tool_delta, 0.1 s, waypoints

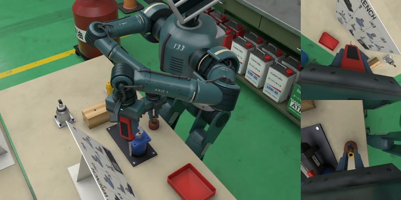R 8 1098 1073, 2 100 0, 85 -1 53, 18. L -77 791 724, 1 100 2, -88 0 48, 42. Base. Camera 1163, 0 68 73, 100 1 0

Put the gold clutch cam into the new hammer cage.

R494490462500500500488 L500500498500501500485 B499500500
